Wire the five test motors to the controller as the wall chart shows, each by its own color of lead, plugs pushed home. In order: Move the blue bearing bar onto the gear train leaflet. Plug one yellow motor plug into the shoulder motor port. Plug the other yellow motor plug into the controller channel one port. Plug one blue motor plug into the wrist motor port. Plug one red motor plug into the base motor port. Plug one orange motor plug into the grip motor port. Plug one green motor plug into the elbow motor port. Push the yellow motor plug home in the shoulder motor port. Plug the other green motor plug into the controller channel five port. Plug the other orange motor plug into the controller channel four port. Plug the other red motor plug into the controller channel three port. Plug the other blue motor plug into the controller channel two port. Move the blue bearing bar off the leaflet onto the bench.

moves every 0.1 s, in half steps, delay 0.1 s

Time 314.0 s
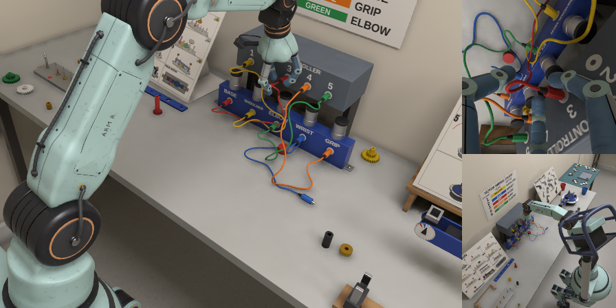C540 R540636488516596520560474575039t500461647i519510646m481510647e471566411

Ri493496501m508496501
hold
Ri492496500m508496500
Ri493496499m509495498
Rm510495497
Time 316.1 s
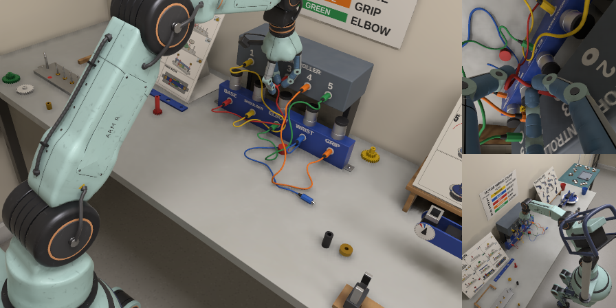C540 R543636490516597520561475575024t500460647i507494645m489496646e474569414

R498500496i503517503m505513500
R488500485i505518504m503514501
R491502491i503518503m503514501
R498500498i498515502m505513500
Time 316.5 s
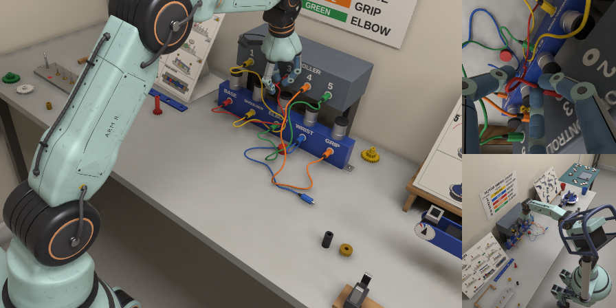C540 R542636489516597520561474575025t500461647i511504647m491504647e473567412

hold
hold
Rt500489500i507504500m491504500
Rt500478500i508503499m492503499
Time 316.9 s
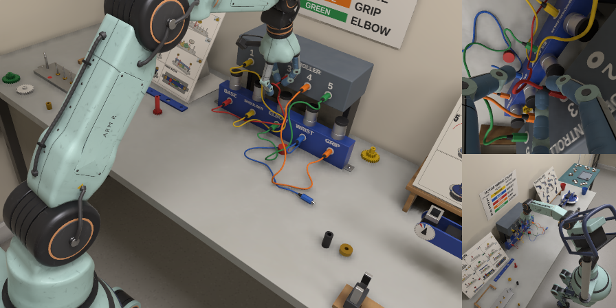C540 R541636488516597520561474575030t500461647i512511649m491510647e472567411

R503500506t500479500m492503499
Rt500476497i506503500m493504499
Rt500475494i503501500m492504500
Rt500476492i502500499m494501500
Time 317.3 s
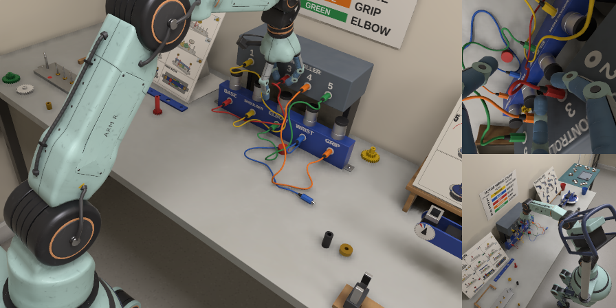C540 R541636489516597521561474575058t500435647i520514648m483513646e472567412

Rt500482494i501499499m497499501
Rt500488496i501499499
Rt500492497
Rt500492497
